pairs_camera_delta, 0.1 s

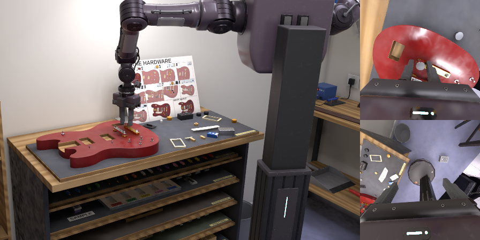R 494 -338 1908, -6 95 32, 94 16 -29, 110. L -224 9 1871, -4 94 33, 85 21 -48, 31. Base. Camera 714, 5 -94 -32

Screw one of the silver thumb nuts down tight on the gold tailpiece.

R: position x=+0 y=+0 z=+0 | L: position x=-1 y=+0 z=+0 rotation rx=+1.2 ry=-23.9 rz=-8.3 | base forward=+0 left=+0 turn_left=+0.0
